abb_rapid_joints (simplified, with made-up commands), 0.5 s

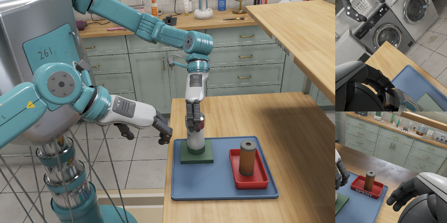R joints 31 55 -36 130 48 -66 58, 422 -166 1034, -4 40 -91, 99 10 0, 55, tips 15 12 124, 21 82 125, 4 82 125. L joints 55 26 -61 82 78 -64 -40, 484 56 937, 0 -1 -100, -15 99 -1, 67, tips 15 -6 125, 22 -87 126, 4 -88 126. Torso joints 395. Base. Camera 621 -611 1378, -26 82 -51, 96 26 -9
T_ROB_R: MoveAbsJ [31.3,54.7,-36.3,129.9,47.8,-66.1,58.4], v10, fine, tool0;
T_ROB_R: g_MoveTo 55.4;
T_ROB_R: Set_thumb [15.1,11.6,124.4];
T_ROB_R: Set_index [21.2,82.1,125.4];
T_ROB_R: Set_middle [4.5,82.0,124.9];
T_ROB_L: MoveAbsJ [55.3,25.6,-60.9,82.1,77.7,-63.7,-40.1], v10, fine, tool0;
T_ROB_L: g_MoveTo 67.0;
T_ROB_L: Set_thumb [15.1,-5.8,124.6];
T_ROB_L: Set_index [21.7,-87.4,125.7];
T_ROB_L: Set_middle [3.9,-88.1,125.6];
Set_torso [394.9];
Set_base [0.0,0.0,0.0];

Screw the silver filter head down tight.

T_ROB_R: MoveAbsJ [31.3,54.7,-36.3,129.8,47.9,-66.0,58.3], v10, fine, tool0;
T_ROB_R: g_MoveTo 55.8;
T_ROB_R: Set_thumb [15.2,11.4,124.3];
T_ROB_R: Set_index [21.2,82.3,125.4];
T_ROB_R: Set_middle [4.5,82.1,125.0];
T_ROB_L: MoveAbsJ [44.1,25.1,-54.8,99.4,37.1,-67.1,16.6], v150, fine, tool0;
T_ROB_L: g_MoveTo 67.2;
T_ROB_L: Set_thumb [15.3,-4.7,124.6];
T_ROB_L: Set_index [20.7,-87.6,125.7];
T_ROB_L: Set_middle [3.8,-88.0,125.7];
Set_base [-0.2,0.0,0.0];
